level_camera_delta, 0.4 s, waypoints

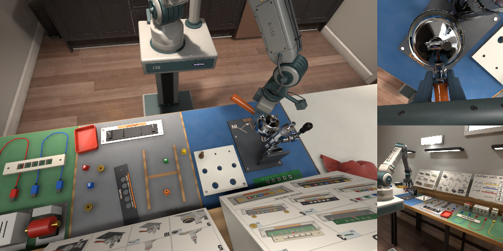R 290 563 380, -3 100 1, -54 -1 -84, 23. Base. Camera 707, 5 87 50, 100 -6 0

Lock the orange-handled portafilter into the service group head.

R499502501498500497477 B500500500
